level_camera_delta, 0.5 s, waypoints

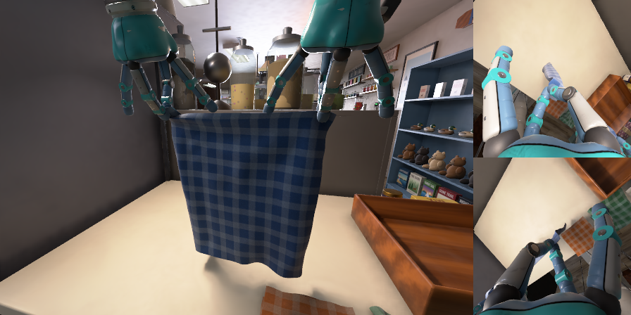R 121 1 269, 9 93 36, -23 37 -90, 0, tips 0 -4 124, 76 0 122, 0 3 127, -76 0 122. L -119 -1 326, 10 93 36, 21 -37 90, 0, tips 0 -1 122, 75 0 122, 0 -8 126, -83 0 119. Base. Head 14 14. Camera 322, 0 25 97, 100 0 0

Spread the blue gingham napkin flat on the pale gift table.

R500499500500500500500t500517490i500500500m500472483r500500500 L499500502500500500500t500487491i501500500m500527482r499500499 B499500500
